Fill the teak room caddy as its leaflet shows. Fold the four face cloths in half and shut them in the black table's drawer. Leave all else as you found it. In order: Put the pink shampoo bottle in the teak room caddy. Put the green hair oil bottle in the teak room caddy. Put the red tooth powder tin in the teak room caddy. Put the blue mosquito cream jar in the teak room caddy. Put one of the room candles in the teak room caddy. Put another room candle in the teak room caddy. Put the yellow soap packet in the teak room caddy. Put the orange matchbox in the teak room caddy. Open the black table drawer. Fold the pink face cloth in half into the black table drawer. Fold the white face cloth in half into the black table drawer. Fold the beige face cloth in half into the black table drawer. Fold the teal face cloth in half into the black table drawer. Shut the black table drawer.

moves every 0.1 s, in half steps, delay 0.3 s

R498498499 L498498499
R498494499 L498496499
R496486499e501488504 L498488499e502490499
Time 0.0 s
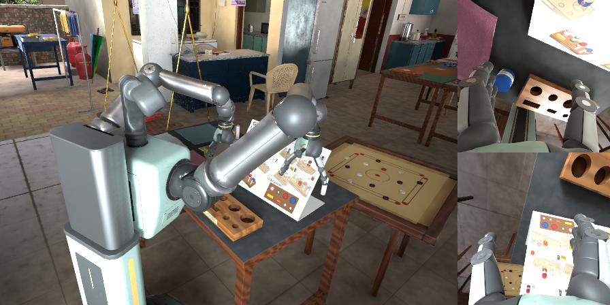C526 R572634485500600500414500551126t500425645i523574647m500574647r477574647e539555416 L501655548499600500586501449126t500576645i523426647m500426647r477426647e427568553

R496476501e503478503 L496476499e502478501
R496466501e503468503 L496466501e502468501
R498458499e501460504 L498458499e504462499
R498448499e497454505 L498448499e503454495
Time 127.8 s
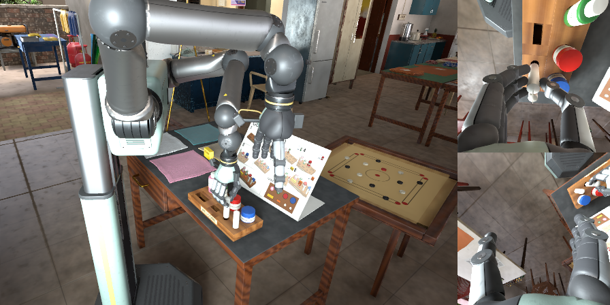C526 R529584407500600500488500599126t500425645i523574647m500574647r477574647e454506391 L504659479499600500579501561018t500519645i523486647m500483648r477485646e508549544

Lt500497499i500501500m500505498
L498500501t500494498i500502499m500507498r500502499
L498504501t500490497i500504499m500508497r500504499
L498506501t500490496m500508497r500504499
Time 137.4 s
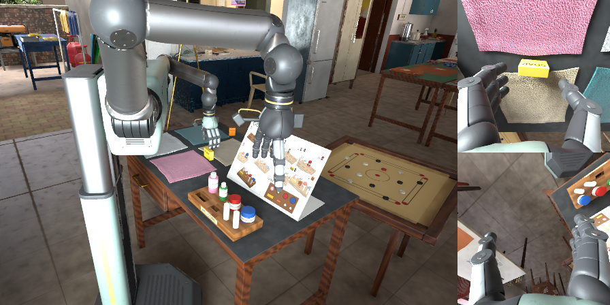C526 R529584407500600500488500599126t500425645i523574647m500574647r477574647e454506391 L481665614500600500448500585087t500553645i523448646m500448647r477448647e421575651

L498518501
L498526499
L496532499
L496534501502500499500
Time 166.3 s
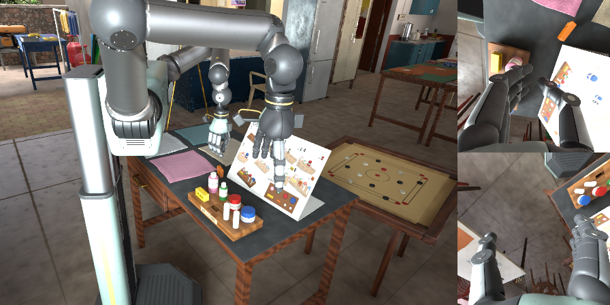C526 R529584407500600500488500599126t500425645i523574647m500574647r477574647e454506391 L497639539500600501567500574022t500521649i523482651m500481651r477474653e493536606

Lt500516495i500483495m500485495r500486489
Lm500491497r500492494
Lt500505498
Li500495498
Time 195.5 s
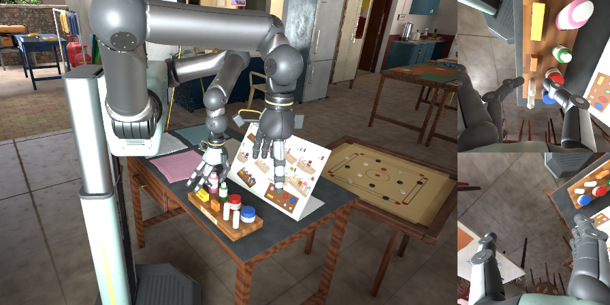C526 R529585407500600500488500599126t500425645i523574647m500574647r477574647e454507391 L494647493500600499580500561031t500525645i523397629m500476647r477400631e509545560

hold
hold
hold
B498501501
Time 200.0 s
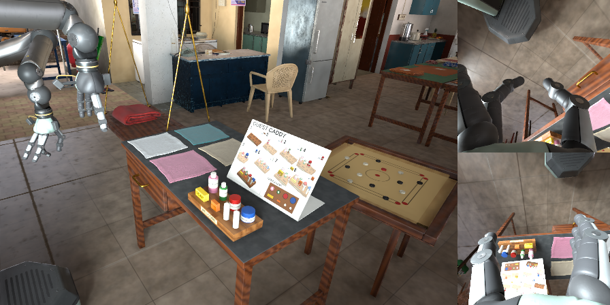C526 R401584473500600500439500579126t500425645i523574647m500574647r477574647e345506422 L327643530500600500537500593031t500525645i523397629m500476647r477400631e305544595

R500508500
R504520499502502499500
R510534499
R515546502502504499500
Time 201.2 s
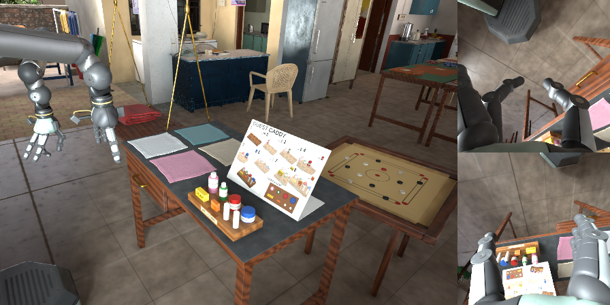C526 R409615476501600510448492585126t500425645i523574647m500574647r477574647e358521416 L327643530500600500537500593031t500525645i523397629m500476647r477400631e305544595

R497592519526520506500e520580466
R497588521529520507500e515584463
R496586526531520506500e508586461
R494586526533524506500e503592464
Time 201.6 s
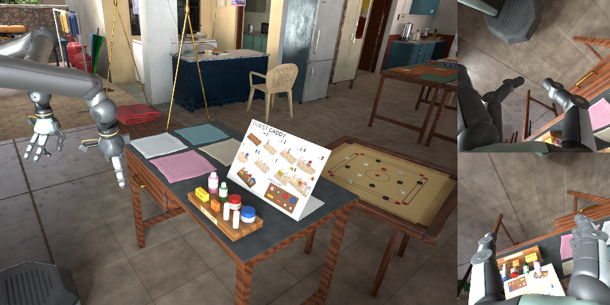C526 R410634480500597524459478588126t500425645i523574647m500574647r477574647e363533411 L327643530500600500537500593031t500525645i523397629m500476647r477400631e305544595

R490590525533526508500e497600464
R485592529534528510500e491608465
R479594530532530510500e487610474
R475594529530532511500
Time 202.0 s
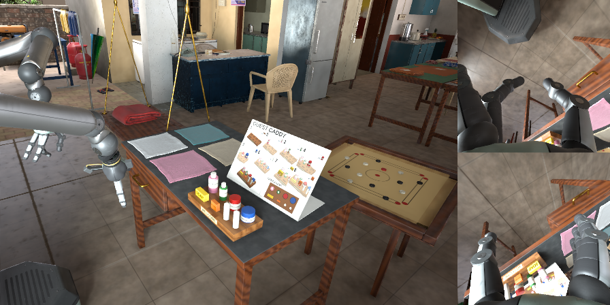C526 R410654486500589546476456586126t500425645i523574647m500574647r477574647e365551403 L327643530500600500537500593031t500525645i523397629m500476647r477400631e305544595

R469592531530534511500
R467588533530534511500e465612486
R468584535532530510500e461610494
R473574540533524506500e460612504
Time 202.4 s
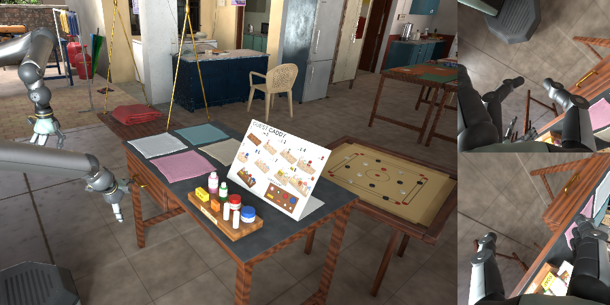C526 R406674493506576565500435576126t500425645i523574647m500574647r477574647e362574397 L327643530500600500537500593031t500525645i523397629m500476647r477400631e305544595

R481568546531520500500e456612514
R491560552529520492500e457608526
R490558556526522489500e457606534
R488556557521524486500e455600541
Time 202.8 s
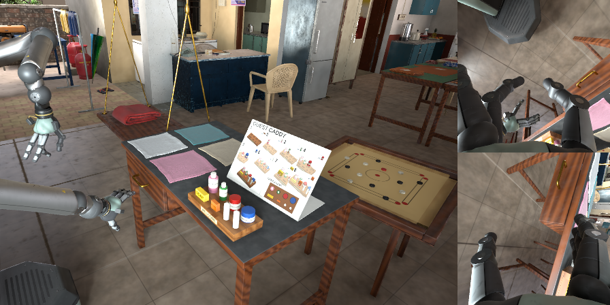C526 R401693502518557580521418554126t500425645i523574647m500574647r477574647e351604396 L327643530500600500537500593031t500525645i523397629m500476647r477400631e305544595

R487550559519526487500e455594549
R479548561515526488500e454588555
R469544564514524490500e454582562
R463538565512524491500e453574564
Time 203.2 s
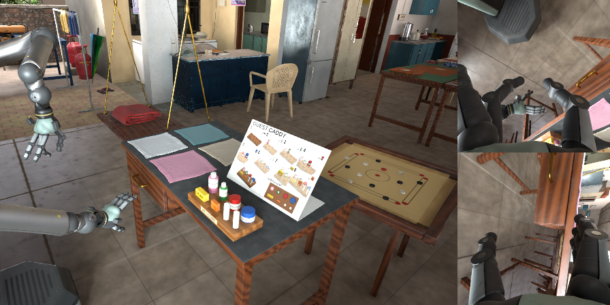C526 R400704513534543584521410537126t500425645i523574647m500574647r477574647e344621402 L327643530500600500537500593031t500525645i523397629m500476647r477400631e305544595

R460532568508522492500e454568570
R456526569506520492500e455560572
R452518570506520492500e457554573
R448514569504518493500e459546573
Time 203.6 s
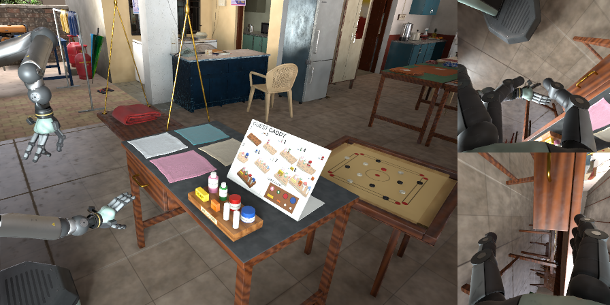C526 R394714527552531580520405524126t500425645i523574647m500574647r477574647e334639415 L327643530500600500537500593031t500525645i523397629m500476647r477400631e305544595

R447504567504516493500e461538572
R449498565505514495500e460532570
R450494563503514495500e464526567
R452490560501512496500e468522566
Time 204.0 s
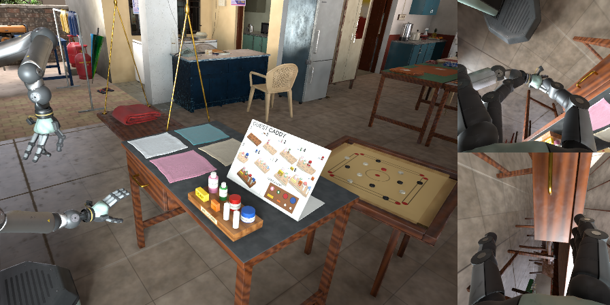C526 R382717544565524572518403517126t500425645i523574647m500574647r477574647e323653434 L327643530500600500537500593031t500525645i523397629m500476647r477400631e305544595

R451486556501510496500e469516562
R455484551503510495500e471512557
R460482546503508495500e474510552
R464482538501508498500e479506545
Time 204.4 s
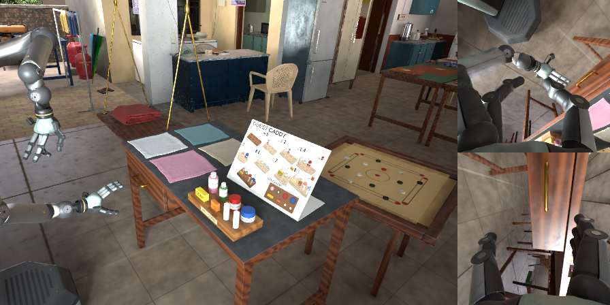C526 R373716555571522567517402514126t500425645i523574647m500574647r477574647e317657445 L327643530500600500537500593031t500525645i523397629m500476647r477400631e305544595

R467482533499506498500e481504538
R473482530501506498500e482502534
R479484522501504498500e487502528
R482488517e491500521
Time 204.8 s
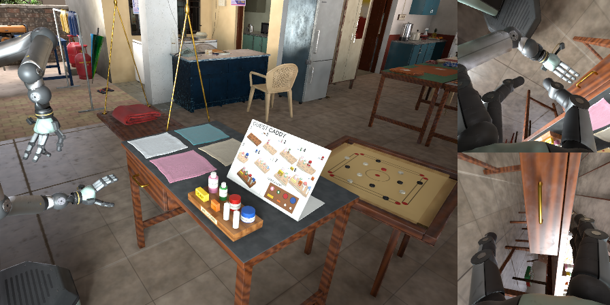C526 R364712565576519562515402512126t500425645i523574647m500574647r477574647e310659458 L327643530500600500537500593031t500525645i523397629m500476647r477400631e305544595

R488492511500502500500e494500516
R493494506
hold
hold
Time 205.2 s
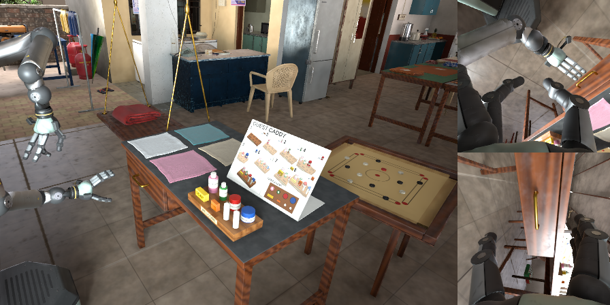C526 R361710569578518560514402511126t500425645i523574647m500574647r477574647e308659462 L327643530500600500537500593031t500525645i523397629m500476647r477400631e305544595

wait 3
R498498499
hold
R498498499
hold
hold
R498500501 L498500499
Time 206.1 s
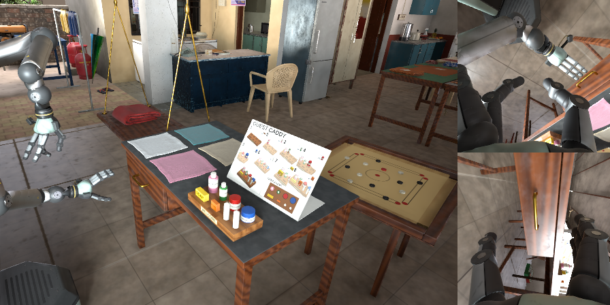C526 R361710569578518560514402511126t500425645i523574647m500574647r477574647e307659463 L327643530500600500537500593031t500525645i523397629m500476647r477400631e305544595

R498510501e501512504 L498510499e501512502
R500526500e501528502 L498526499e499528502
R499540498e499540504 L498540501e501542502
R498548499e498540509 L498548501e502548501
R498544501e498540507 L498546501e502544499
R498538501e499540504 L498540499e500540500
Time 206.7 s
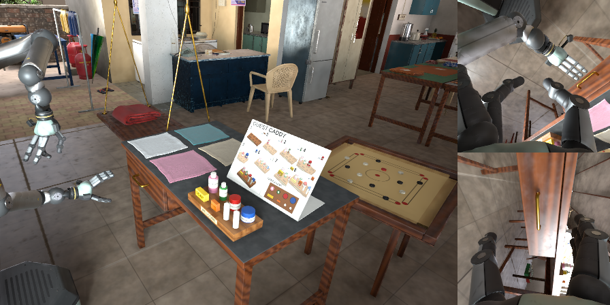C526 R361714569578518560514402511126t500425645i523574647m500574647r477574647e307664463 L327647530500600500537500593031t500525645i523397629m500476647r477400631e305549595

R498536499e501540502 L498536499e498538501
R499530498e503540497 L498530499e496536501
R499516498e505532495 L498516501e495522503
Re503514497
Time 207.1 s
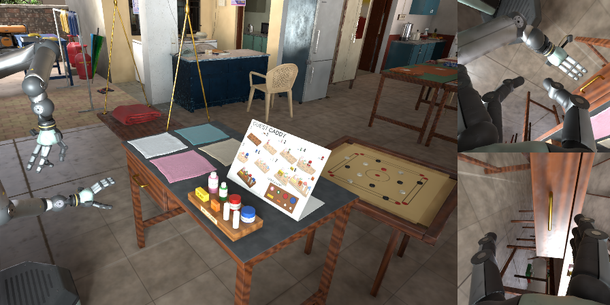C526 R360724570578518560514402511126t500425645i523574647m500574647r477574647e307673464 L327657530500600500537500593031t500525645i523397629m500476647r477400631e305558595

R498498501
hold
hold
hold
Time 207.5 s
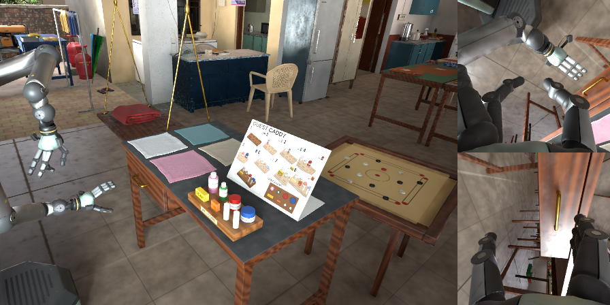C526 R360727569578518560514402511126t500425645i523574647m500574647r477574647e307677462 L327660530500600500537500593031t500525645i523397629m500476647r477400631e305561595

Lt500504502i500502502m500496501r500499499
Lt500517505i500510508m500482504r500506505
Lt500533504i500519513m500467503r500513509
Lt500543499i500523514m500463500r500521512
Lt500534496i500519510m500468496r500516509
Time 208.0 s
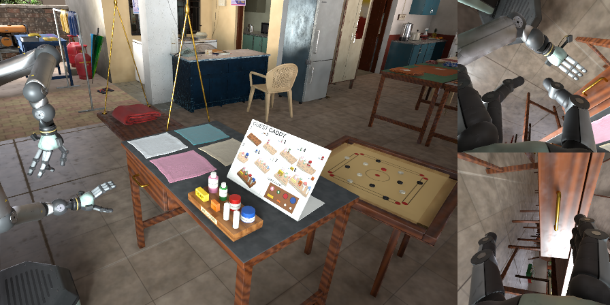C526 R360727569578518560514402511126t500425645i523574647m500574647r477574647e307676463 L327660530500600500537500593033t500526645i523398629m500476647r477400632e305561595

Lm500480496r500507503
Lt500512496
hold
Lt500502499i500502500m500499499r500500498
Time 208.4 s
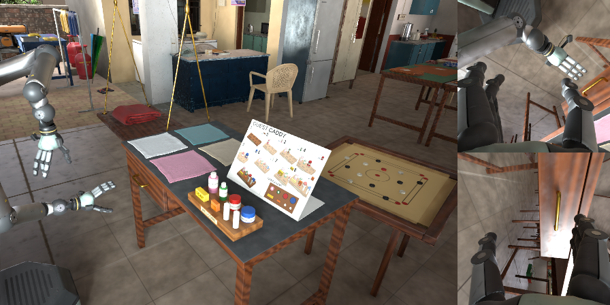C526 R360727569578518560514402511126t500425645i523574647m500574647r477574647e307676463 L327660530500600500537500593111t500565648i523420644m500436649r477423647e305561595

R502494501t500504500i500496500m500496500r500496500 L499496504500502500500t500497499i500505500m500504500r500503498
R505488505t500507500i500493500m500493500r500493500 L499492513500504500500t500493500i500508500m500507500r500507498
R510482508t500510500i500490500m500490500r500490500 L500490523500508500500t500491500i500509500m500509500r500508498
R513476511501500498500t500510500i500490500m500490500r500490500 L499488529500510500500t500490500i500510500m500510500r500509499
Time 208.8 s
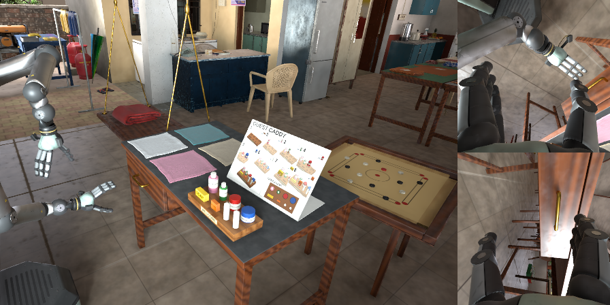C526 R360727569578518560514402511126t500425645i523574647m500574647r477574647e307676463 L327660530500600500537500593126t500575645i523426647m500427647r477426649e305561595

R513474511t500509500i500490500m500490500r500490500 L498486532500510500500t500491500i500510500m500510500r500509500
R513476511t500507499i500490499m500490499r500490499 L498486533500510500500t500493500i500510500m500511500r500510500
R516478512t500506499i500489499m500489499r500489499 L498486533502510499500t500494500i500511500m500511500r500511500
R516478512t500506500i500489500m500489500r500489500 L500486531502510499500t500494500i500511500m500511500r500511500
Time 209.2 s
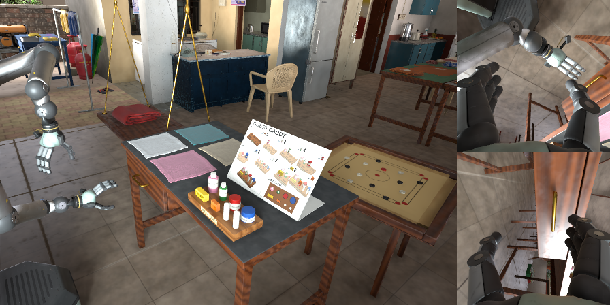C526 R363724571578517560514402510110t500435646i523563647m500563647r477563647e309676463 L327659534500600499542500591110t500565646i523437647m500437647r477438647e302560599

R516478512t500507499i500489500m500489500r500489500 L500486531500510500500t500493499i500511500m500511500r500511500
R518482512t500508499i500489500m500489500r500489500 L498484533500510500500t500492499i500511500m500511500r500511500
R518484512t500509500i500489500m500489500r500489500 L498486532500510500500t500492500i500505500m500504500r500504500
R516484512t500510500i500489500m500489500r500489500 L500486531500510500500t500491500i500505500m500504500r500504500
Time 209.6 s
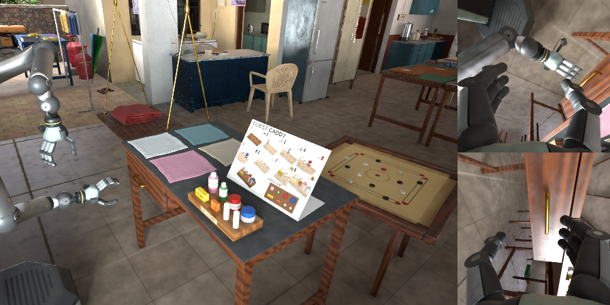C526 R366719574578517560514401510089t500442645i523550646m500550646r477550646e311676463 L327656542500600500549500587089t500557646i523450647m500451647r477450647e297557604

R516486512t500510500i500488500m500488500r500488500 L500486531502510499500t500490500m500503500r500503500
R516486514t500510500i500495500m500495500r500495500 L500486531502510499500t500501500i500501500m500501500r500501500
R516488514t500510500i500495500m500495500r500495500 L500486531500510500500t500498500i500503500m500504500r500504500
R518490512t500511500 L500486531500510500500i500501500m500501500r500502500
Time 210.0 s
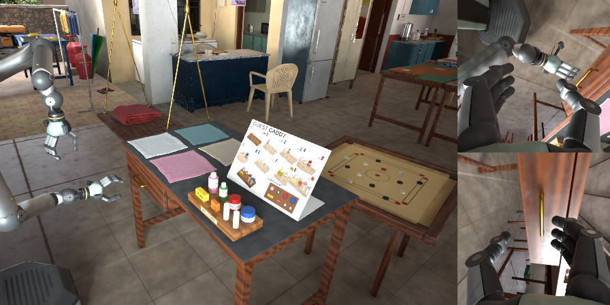C526 R371715577578517560514401510064t500453645i523535646m500535646r477535646e314676465 L328652550500600499556500583070t500547645i523460647m500460647r477459647e291555610

R518494512t500504500i500499500m500499500r500499500 L498484533500510500500t500496500e473480509
R518494514t500508499i500495499m500495499r500495499 L500484531502510499500t500496500e470464504
R518494514t500502500i500499500m500499500r500499500 L500484531502510499500t500496500e472470503
R518496512t500504500 L500486531500510500500t500498499i500502499m500501499r500502499e476484510
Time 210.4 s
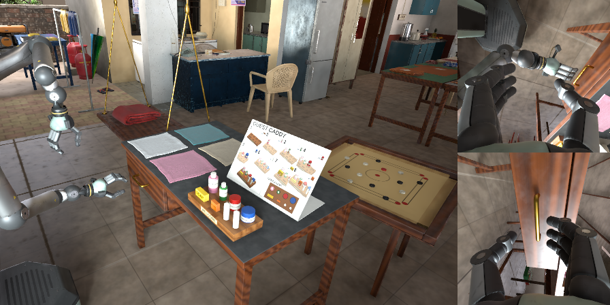C526 R374713580578517560514401510048t500463645i523529647m500529647r477529647e316676467 L328650556500600499562500579065t500545645i523462647m500462647r477462647e287554613

R518500514t500506499i500498500m500498500r500498500 L500486531500510500500t500500499i500500499m500500499r500500499
R519498516t500500501i500501500m500501500r500501500 L500486533500510500500t500499500i500499500r500499500
R518500514t500501500 L500486531500510500500m500499500
R520500513 L500486531500510500500
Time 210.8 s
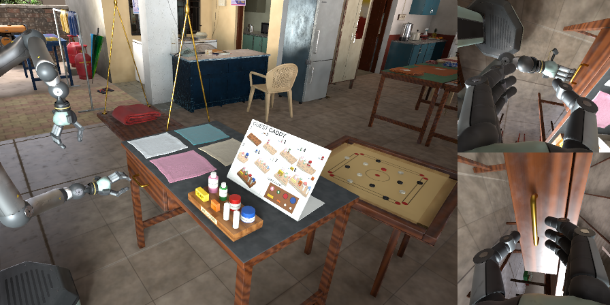C526 R379713583578517560514401510041t500468645i523527646m500527646r477527646e318675471 L328646564500600500568500573060t500541645i523463646m500463647r477463646e280547615

R520500513t500501500 L500486531502510499500t500499500
R519500516 L500486531502510499500
R518502514 L499486529500510500500
R518502512 L498486525500508500500
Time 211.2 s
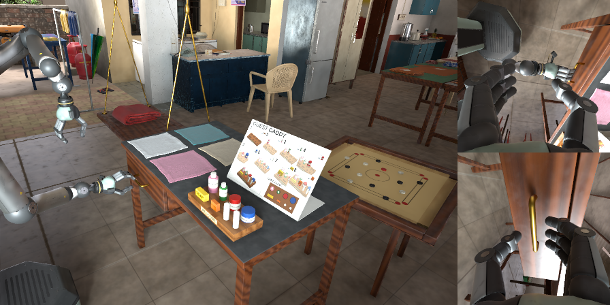C526 R383713586578517560514401510040t500470645i523528646m500528646r477528646e320674474 L328644571500600499573500568061t500541645i523462647m500462646r477462647e276547618

R515502509 L499488521500506500500
R510502506 L500492515502504499500
R505500503 L500496506502504499500
R502498501 L498498501
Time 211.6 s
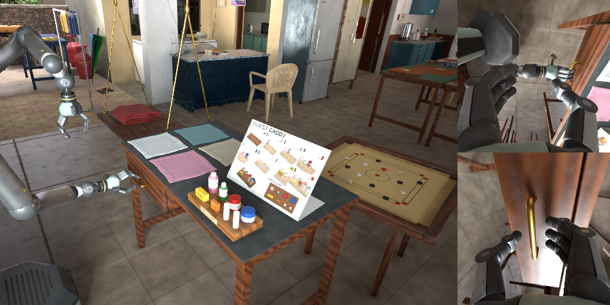C526 R387714590578517560513401510040t500470645i523528646m500528646r477528646e321673478 L328641578500600499578500562060t500540645i523462647m500462646r477462647e271545620

hold
hold
hold
hold
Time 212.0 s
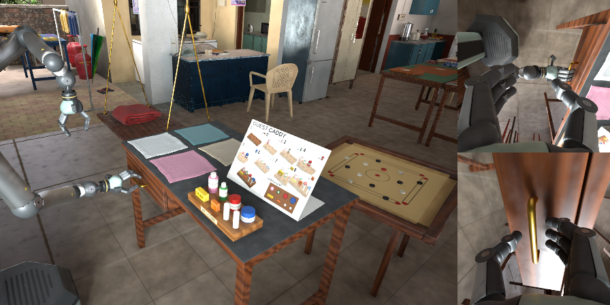C526 R389714591578517560513401510040t500470645i523528646m500528646r477528646e322673479 L329640580501600500580500560060t500540645i523462647m500462646r477462647e270545620

hold
L501498496
hold
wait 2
Rt500502500i500498500m500498500r500498500
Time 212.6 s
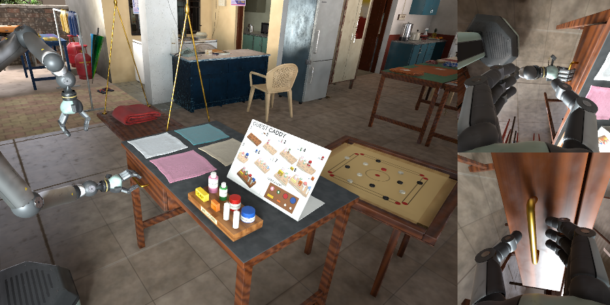C526 R388714591578517560514401510040t500470645i523528646m500528646r477528646e322673479 L329640579500600500580500561060t500540645i523462647m500462646r477462647e270545620

R502498499t500505500i500496500m500496500r500496500
Ri500495500m500496500r500496500
Rt500505500i500496500m500496500r500496500
Rt500505500i500496500m500496500r500496500
Rt500505500i500496500m500496500r500496500
Rt500505500i500496500m500496500r500496500
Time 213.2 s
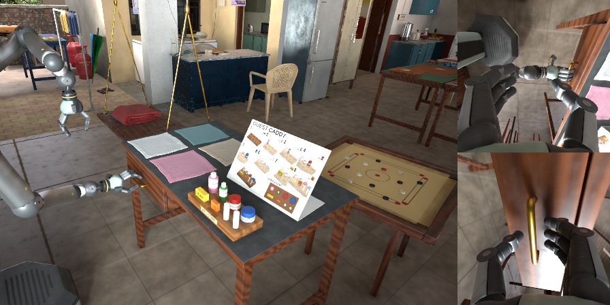C526 R389714591578517560513401510033t500474645i523525646m500525646r477525646e322673480 L329640579500600500580500561060t500540645i523462647m500462646r477462647e270545620

Rt500505500i500496500m500496500r500496500
Rt500505500i500496500m500496500r500496500
Rt500505500i500496500m500496500r500496500
Rt500505500i500496500m500496500r500496500
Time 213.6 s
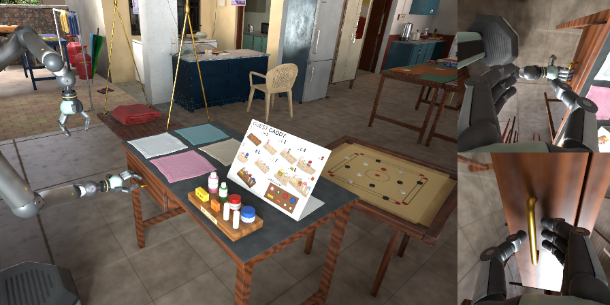C526 R389714591578517560513401510024t500479645i523520646m500520646r477520646e322673480 L329640579500600500580500561060t500540645i523462647m500462646r477462647e270545620

Rt500505500i500496500m500496500r500496500
Rt500505500i500496500m500496500r500496500
Rt500499500i500496500m500496500r500496500
Rt500499500i500496500m500496500r500496500
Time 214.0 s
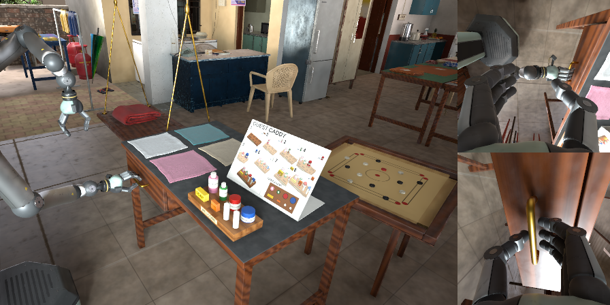C526 R389714591578517560513401510014t500484645i523515646m500516646r477516646e322673480 L329640579500600500580500561060t500540645i523462647m500462646r477462647e270545620

R495496497i500496500m500496500r500496500
R492496494i500495500m500496500r500496500
R487498489i500495500m500495500r500495500
R481500484i500500499m500500499r500498500
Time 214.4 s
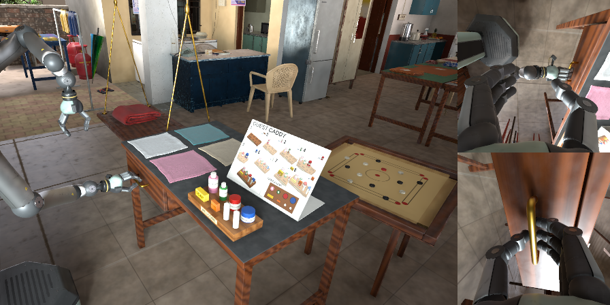C526 R389714591578517560514401510008t500486645i523511646m500511646r477511646e322673480 L329640579500600500580500561060t500540645i523462647m500462646r477462647e270545620

R474500480t500511496i500495497m500495498r500496498
R469502475t500520491i500489495m500490495r500490495
R466502472t500524487i500486494m500487494r500487493
R464500472t500518490m500490495
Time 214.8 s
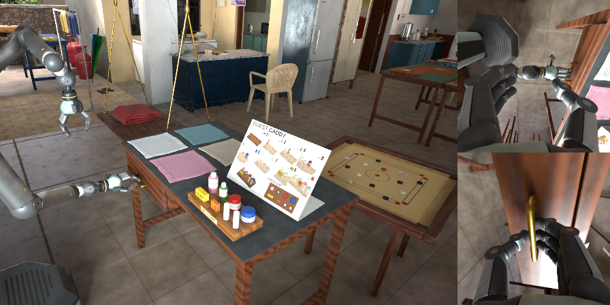C526 R386714589578517560513401510009t500484646i523510647m500510647r477510648e320674476 L329640579500600500580500561060t500540645i523462647m500462646r477462647e270545620

R461500469t500493504i500506503m500501501r500506503
R455500464t500495505i500506505m500496501r500506506
R453498463t500497503r500505504
R452498465t500502501
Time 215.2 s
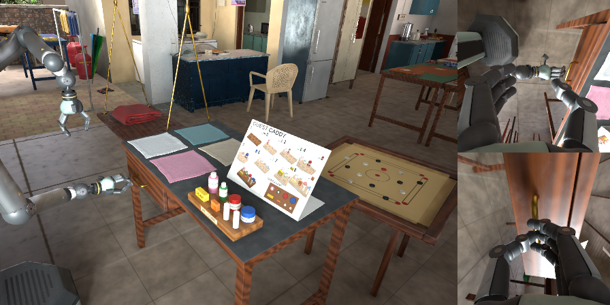C526 R380714584578517560514401510000t500497640i523498642m500508646r477498641e317675472 L329640579501600500580500561060t500540645i523462647m500462646r477462647e270545620

R455498464t500509496i500495498m500494497r500495498
R454498465t500514493i500492496m500491495r500492497
R454498465t500507497i500497498m500494497r500497499
R454500465t500500501i500502501m500496498r500502501
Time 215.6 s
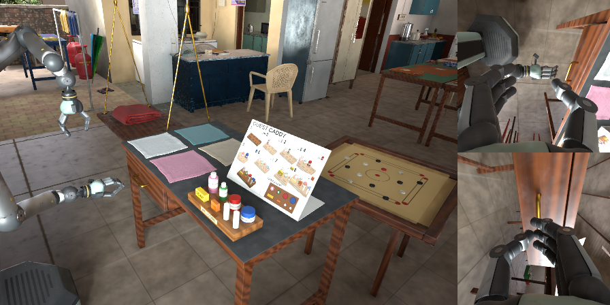C526 R370714577578517560514401510000t500492645i523504647m500507648r477504646e312676464 L329640579500600500580500561060t500540645i523462647m500462646r477462647e270545620

R455498464t500499500i500504502
R454498467m500496499
R458498467
R461500471
